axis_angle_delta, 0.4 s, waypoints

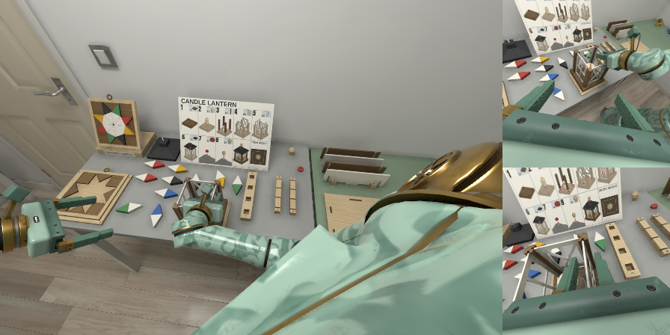R 468 -185 951, 60 -60 -53, -71 -70 0, 29. L 505 100 1085, 7 -81 -58, -100 -8 -1, 110. Base. Head -38 49. Camera 84 -48 1545, 52 -40 -76, -61 -79 0

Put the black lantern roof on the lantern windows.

right position: 0.2 -0.1 8.5; rotation: -0.49 0.84 0.24 0.5
left position: 0.0 0.0 0.0; rotation: -0.02 0.37 -0.93 0.2
base: 0.0 0.0 0.0
head: 0.1 0.0
